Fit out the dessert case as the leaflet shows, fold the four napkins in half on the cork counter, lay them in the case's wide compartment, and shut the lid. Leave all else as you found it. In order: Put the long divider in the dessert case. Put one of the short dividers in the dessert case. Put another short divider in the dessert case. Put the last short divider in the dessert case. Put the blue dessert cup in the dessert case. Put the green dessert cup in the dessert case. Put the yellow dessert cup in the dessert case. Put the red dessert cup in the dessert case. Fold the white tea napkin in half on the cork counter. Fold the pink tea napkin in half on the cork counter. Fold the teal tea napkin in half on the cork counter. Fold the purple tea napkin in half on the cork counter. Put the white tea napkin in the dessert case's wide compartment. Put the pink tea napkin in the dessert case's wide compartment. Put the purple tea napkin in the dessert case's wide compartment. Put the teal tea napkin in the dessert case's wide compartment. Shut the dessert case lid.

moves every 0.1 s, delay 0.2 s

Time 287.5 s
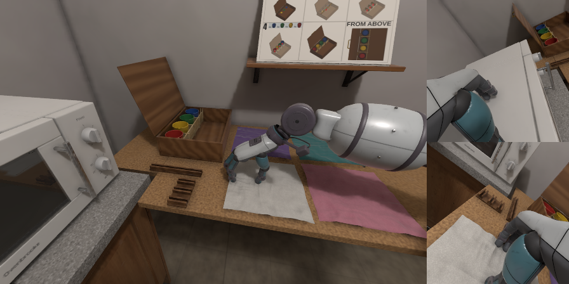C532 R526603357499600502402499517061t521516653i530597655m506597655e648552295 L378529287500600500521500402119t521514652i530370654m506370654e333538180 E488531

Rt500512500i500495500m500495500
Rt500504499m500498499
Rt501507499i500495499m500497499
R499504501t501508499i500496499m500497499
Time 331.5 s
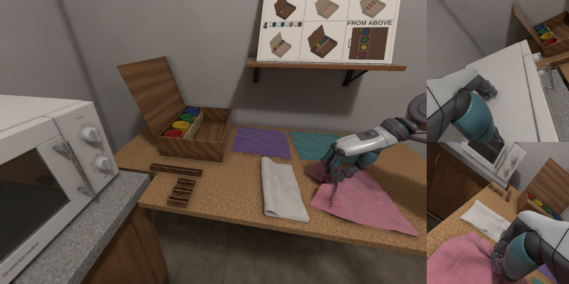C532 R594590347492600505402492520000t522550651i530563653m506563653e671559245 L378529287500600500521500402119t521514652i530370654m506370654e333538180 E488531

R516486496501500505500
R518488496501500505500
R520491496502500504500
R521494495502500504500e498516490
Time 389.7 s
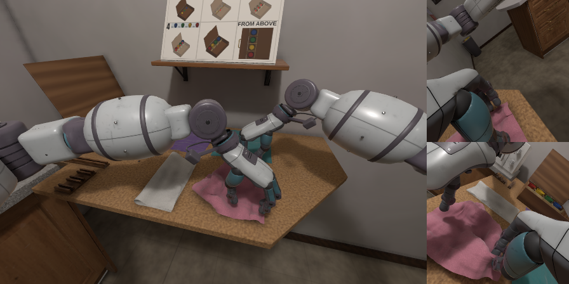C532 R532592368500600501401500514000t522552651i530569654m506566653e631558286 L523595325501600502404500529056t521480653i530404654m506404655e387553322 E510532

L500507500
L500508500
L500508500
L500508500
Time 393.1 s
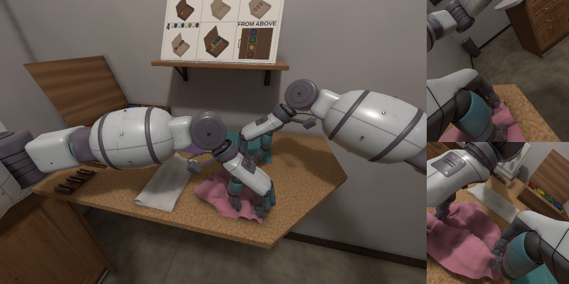C532 R532592368500600501401500514000t522552651i530569654m506566653e631558286 L523603326502600501405501530028t521466653i530416655m506418655e387557322 E510532

hold
hold
hold
hold
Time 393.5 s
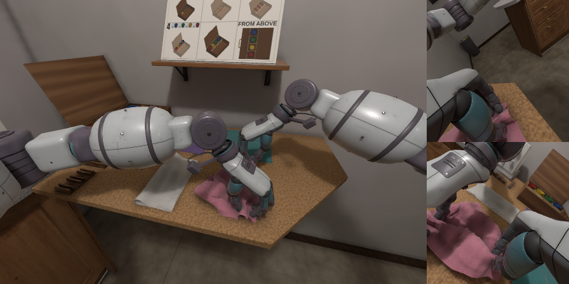C532 R532592368500600501401500514000t522552651i530569654m506566653e631558286 L523603326501600502405500530021t522463652i530424653m506421654e387557322 E510532

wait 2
Lt500494499i500502500m500501500
Lt501493499i500503500
Lm500502500
Lt501493498i500503499m500502499
Lt500495499i500503499m500503499
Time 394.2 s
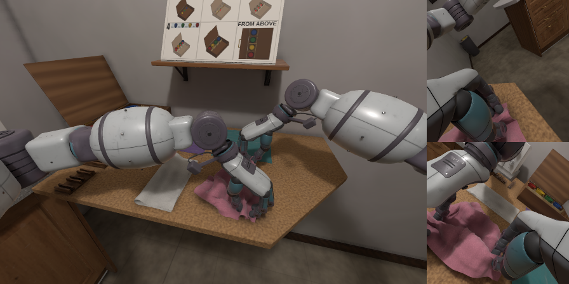C532 R532592368500600501401500514000t522552651i530569654m506566653e631558286 L523603326501600502405500530016t522460652i530426653m506422654e388557322 E510532

hold
hold
Lt500499500i500503500m500501500
Lt500499500
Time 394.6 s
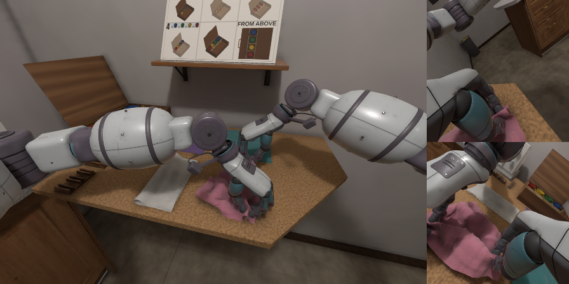C532 R532592368500600501401500514000t522552651i530569654m506566653e631558286 L523603326501600502405501530008t522454651i530427653m506425653e387557322 E510532

Lm500501501
Lt500498500i500504499m500502500
hold
Lt500498500i500504499m500502500
Li500504499
Lt500498499
Li500504500m500502500
Lt500498500
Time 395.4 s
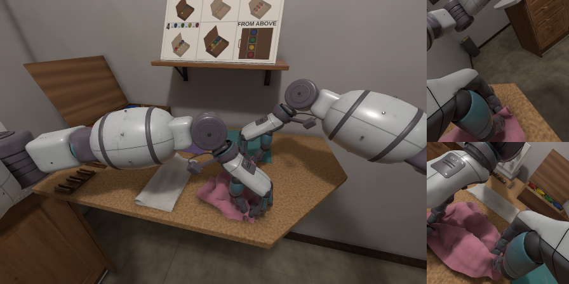C532 R532592368500600501401500514000t522552651i530569654m506566653e631558286 L523603326501600502405501530002t523451651i530430653m506428653e387557322 E510532

Li500503499
Lt500498500i500504499m500501500
Lt500497500m500502500
Li500505499
Lt500495498i500507498m500502499
Lt500493497i500508497m500503499
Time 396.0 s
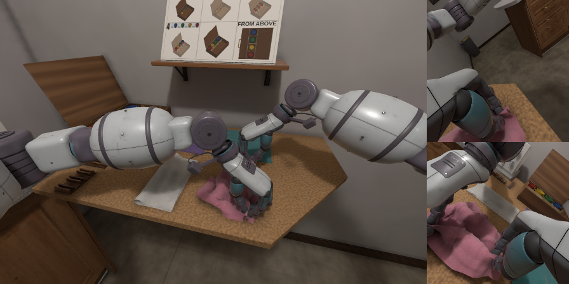C532 R532592368500600501401500514000t522552651i530569654m506566653e631558286 L523603326501600502405501530000t523450651i530431654m506430653e387557322 E510532

L499502500
L499501500t500493498
R500499500 L499499500
R500499501 L499497500500499500500
R500498501500501500500 L499493500500498500500
R501498501500502500500 L500489499500497501500
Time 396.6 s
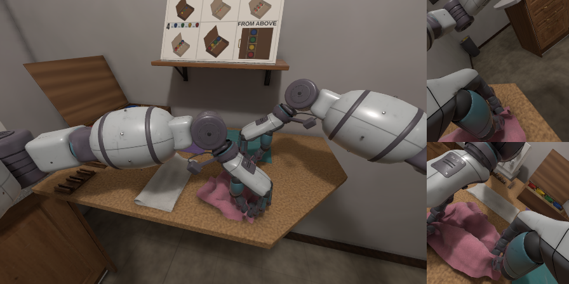C532 R532592368500600501401500514000t522552651i530569654m506566653e631558286 L523603326501600502405501530000t522450651i530431654m506433653e387557322 E510532

R501496501500503500500 L500485499499497501500
R502496502500503500500 L501484499499497501500
R502494502500502500500 L501483500499497501500t501493498
R502489501500502500500 L501481499500497500500
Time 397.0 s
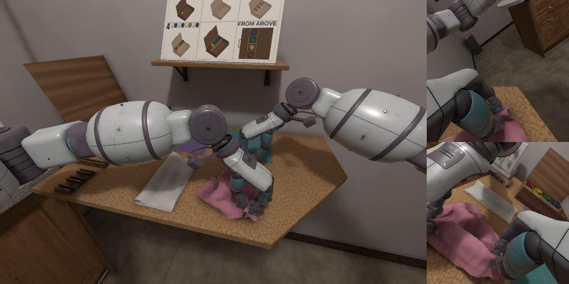C532 R532590369500600500401500517000t522552651i530569654m506566653e632558286 L523598326500600501403500526000t522449651i530431654m506433652e387555322 E510532

R503483500 L502478498500498500500e502486502
R504477499500501500500 L503475497i499509498e504484503
R504474499 L504472497e506484504
R504473499499501500500 L504472498m500501500e507486504
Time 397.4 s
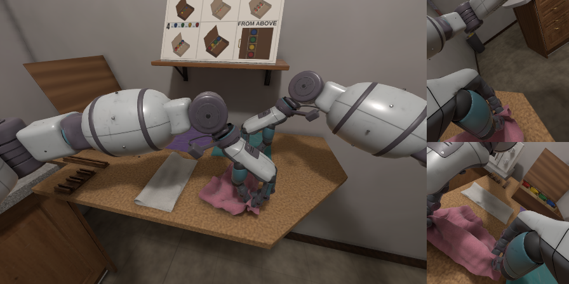C532 R533585369500600501402500519000t522552651i530569654m506566653e632556285 L523590325500600501403500523000t522449651i530431654m506433652e388551323 E510532

R504473500 L504472498t501491497i500509497m500502500e507486504
R504472499500501500500 L504472498e505485503
R504473498 L503472497
R504473498 L503472497t501490497
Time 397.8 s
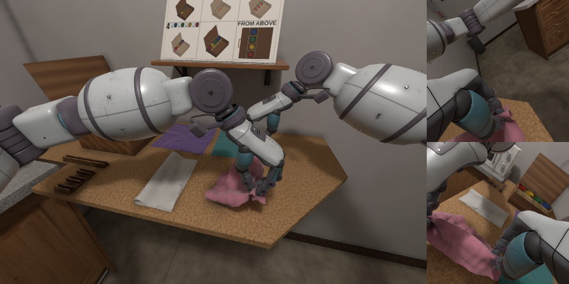C532 R535574369500600500402500521000t522552651i530569654m506566653e632551286 L525578324500600501403500523000t521450652i530432655m506434653e390544324 E510532

R504474499 L504473497
R504473500500501500500e499484502 L504473498i499509497
R505473500e500483500 L504473498e508484503
R505473499 L504472497m500502500e508482502
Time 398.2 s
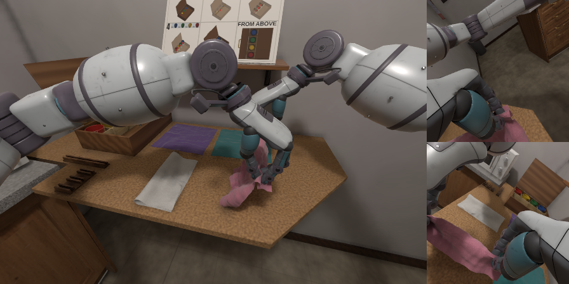C532 R537563368500600500402500521000t522552651i530569654m506566653e632546286 L527566323500600501403500523000t521450652i530432655m506434653e393539326 E510532

R504473499500501500500 L504473497i500510496e508484502
R503480499 L503479497e504488501
R502487500 L502486499t502489497m501502499
R501493501
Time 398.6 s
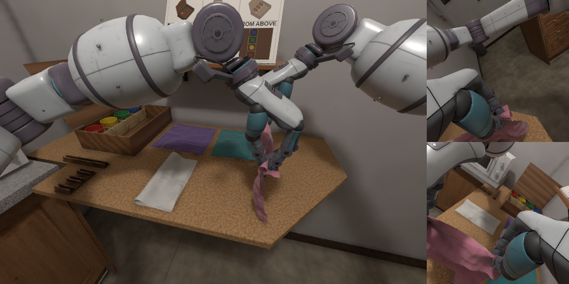C532 R538553368500600500403500522000t522552651i530569654m506566653e632540286 L528557323500600501403499523000t521450652i529432655m505434654e395533327 E510532

L500499500
hold
Li499511496
Lm500503498
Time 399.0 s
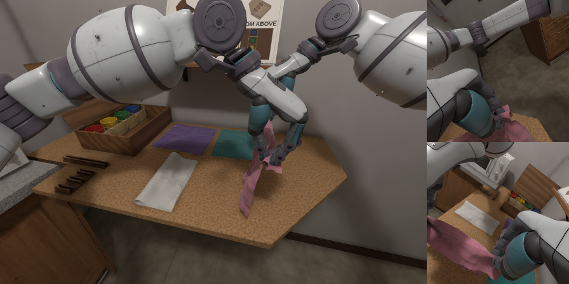C532 R539550368500600500403500523000t522552651i530569654m506566653e632538286 L529553322500600501403500523000t521450652i530432655m506434654e396531327 E510532

hold
Lm500503499
hold
Lt502489496
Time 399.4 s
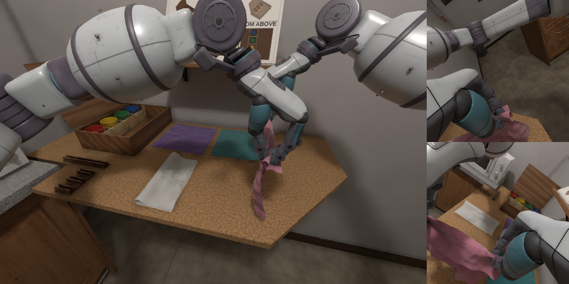C532 R539550368500600500403500523000t522552651i530569654m506566653e632538287 L529553322500600501403500523000t521450652i530432655m506434653e396531327 E510532

hold
hold
hold
hold
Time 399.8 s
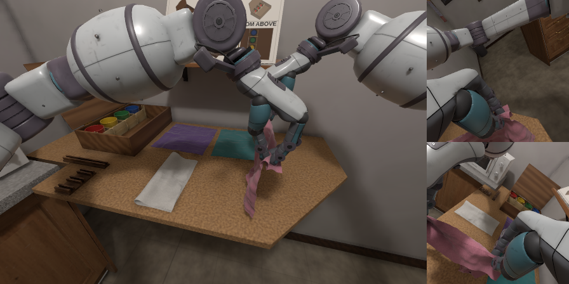C532 R539550368500600500403500523000t522552651i530569654m506566653e632538287 L529553322500600501403500523000t521450652i530432655m506434654e396531327 E510532

hold
hold
hold
hold
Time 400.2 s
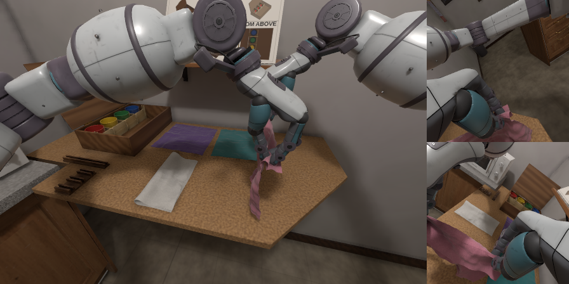C532 R539550368500600500403500523000t522552651i530569654m506566653e632538287 L529553322500600501403500523000t521450652i530432655m506434654e396531327 E510532

hold
hold
hold
hold
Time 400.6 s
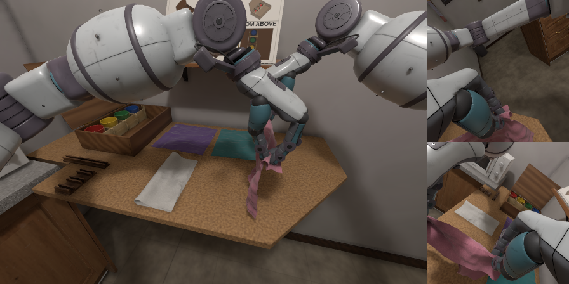C532 R539550368500600500403500523000t522552651i530569654m506566653e632538287 L529553322500600501403500523000t521450652i530432655m506434654e396531327 E510532

hold
R500501500 L499502500
R499502500 L499505500
R498503501 L498508501499500500500
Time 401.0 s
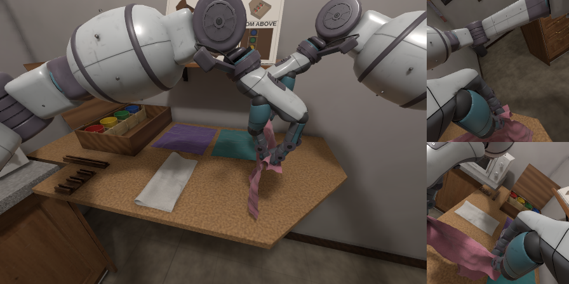C532 R539550368500600500403500523000t522552651i530569654m506566653e632538287 L529553322500600501403500523000t521450652i530432655m506434654e396531327 E510532

R497504501 L497511501
R495505501 L495512502
R493506501 L494513502
R491507501 L492511502
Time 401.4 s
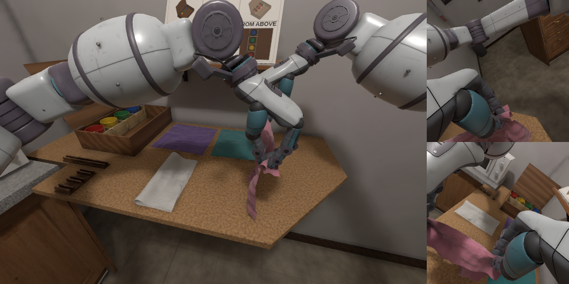C532 R538551368500600500403500523000t522552651i530569654m506566653e632539287 L528556323500600500403500523000t521450652i530432655m506434654e395533326 E510532

R490508502 L490510502
R489509503 L488509502
R488509503 L488510502
R488510503 L488511503
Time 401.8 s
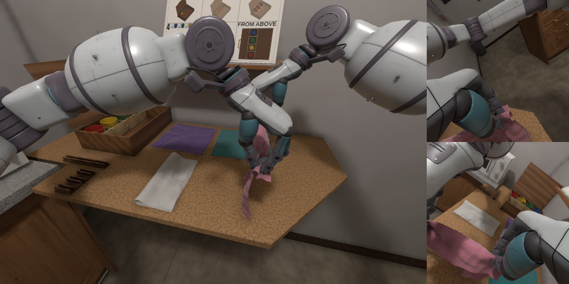C532 R534554369500600500403500523000t522552651i530569654m506566653e630540288 L524561324500600500403500523000t521450652i530432655m506435654e392536325 E510532

R487511503 L487511503e485506493
R487512504 L486512503e484505492
R486512504 L486512503e485505492
R486512504 L486512503
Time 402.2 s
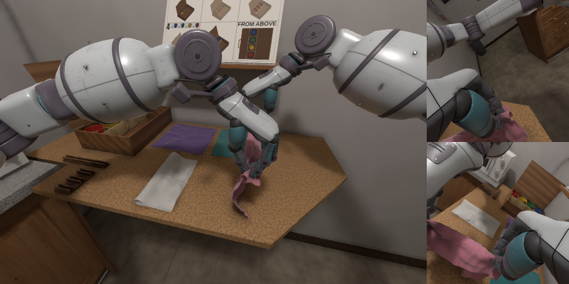C532 R529558370500600500403500523000t522552651i530569654m506566653e628542290 L519565325500600500403500523000t521450652i530432655m506435654e387539323 E510532

R486512503 L487513503
R487513503 L486513503
R487512503 L486512503
R487513504e494502505 L486513503
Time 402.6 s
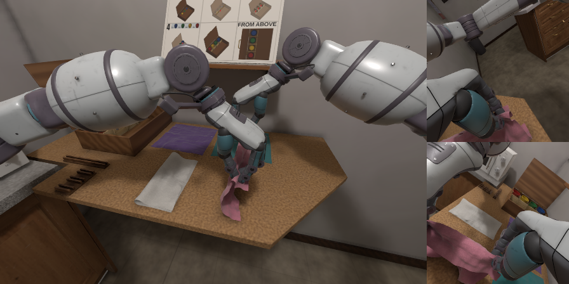C532 R523564371500600500403500523000t522552651i530569654m506566653e625544293 L513571326500600500403500523000t521450652i530432655m506435654e381542320 E510532

R487513504 L487513503
R487513503 L488513503
R487513503 L488513503
R487514503 L488515502
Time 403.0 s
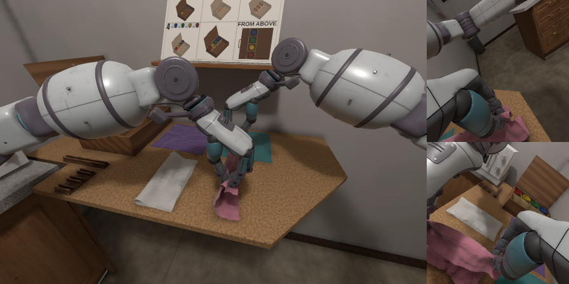C532 R519568372500600500403500523000t522552651i530569654m506566653e622545295 L508575327500600500403500523000t521450652i530432655m506435654e376545316 E510532

R488514504 L487514502e488504491
R488514503 L487514502e488504491
R488513503 L488514503e488505491
R488513503 L488515503
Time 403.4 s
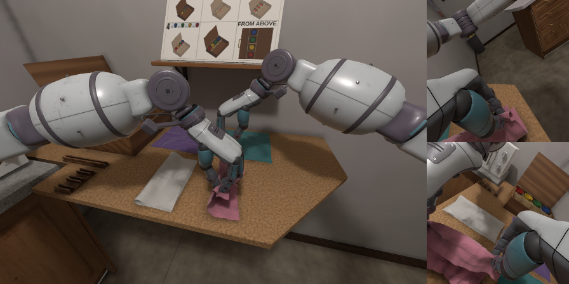C532 R513574373500600500403500523000t522552651i530569654m506566653e619548297 L503581328500600500403500523000t521450652i530432655m506435654e372548313 E510532

R488513504 L488514503
R488514503 L488513502
R489513503 L489512502
R492509502 L492509502
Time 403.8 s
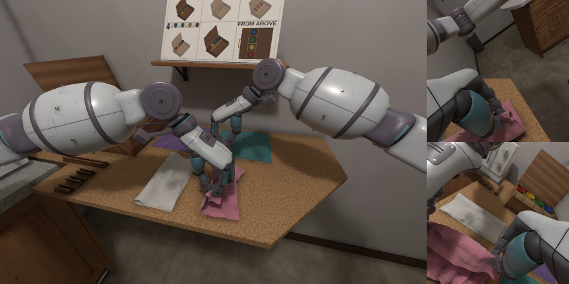C532 R508580375500600500403500523000t522552651i530569654m506566653e616551299 L498587330500600500403500523000t521450652i530432655m506435654e367550309 E510532

R495506502 L495506501
L497503500
L499501500
hold
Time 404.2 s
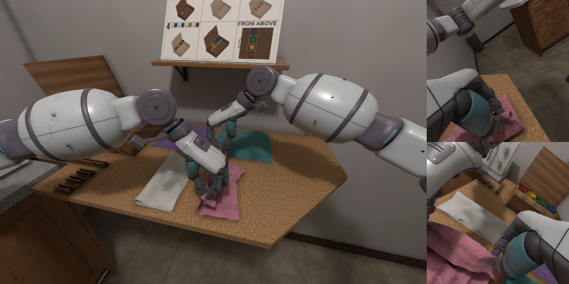C532 R505583375500600500403500523000t522552651i530569654m506566653e614553300 L495590330500600500403500523000t521450652i530432655m506435654e365552306 E510532

hold
R500500500
hold
R501502500 L500501499
R502504500 L501502499
R504507499e504501497 L502504500
R505509499e506500496 L502505500500500499500
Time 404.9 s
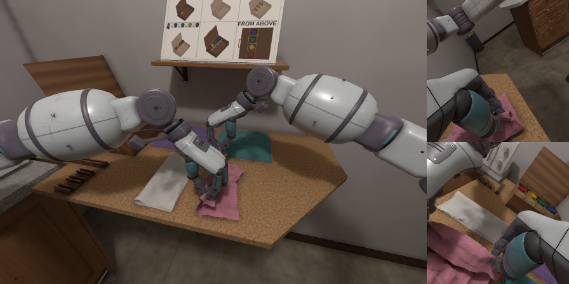C532 R505584375500600500403500523000t522552651i530569654m506566653e614553300 L495590330500600500403500523000t521450652i530432655m506435654e364552306 E510532

R506511499e506505495 L502506500
R506512498e506507495 L502506499
R506511498 L503505499
R506511498 L503506499
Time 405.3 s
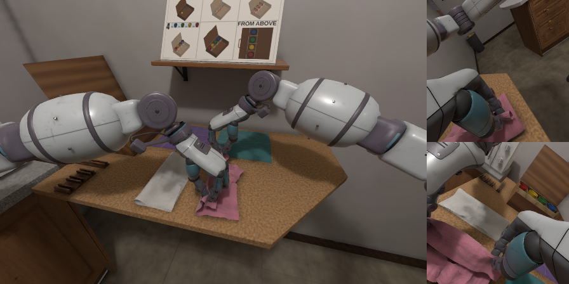C532 R506587375500600500403500523000t522552651i530569654m506566653e615554299 L495592330500600500403500523000t521450652i530432655m506435654e364553306 E510532

R507510498 L504506499
R509509498500501500500 L505506499
R510508498 L506505499500501500500
R510508498 L506505499
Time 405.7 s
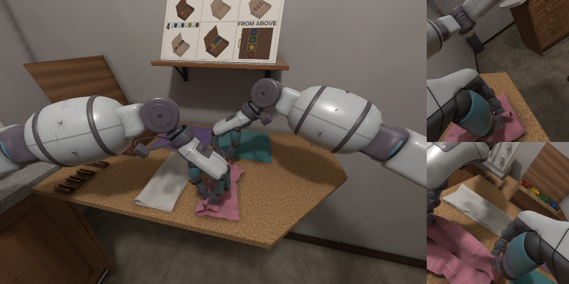C532 R509592374500600500403500523000t522552651i530569654m506566653e618557297 L497595330500600500403500523000t521450652i530432655m506435654e365554307 E510532

R509508498 L506505498
R510508499 L505506498
R510508498 L505505498
R510508498 L506505499e503499503
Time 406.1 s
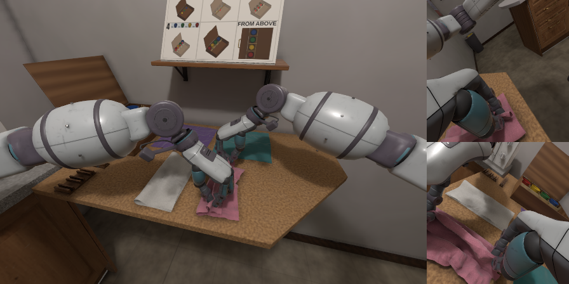C532 R513595373500600500403500523000t522552651i530569654m506566653e621559295 L499597330500600500403500524000t521450652i530432655m506435654e367555308 E510532

R509508498 L506505499
R509507498 L505505499
R508506499 L504504498
R505504500 L503503499
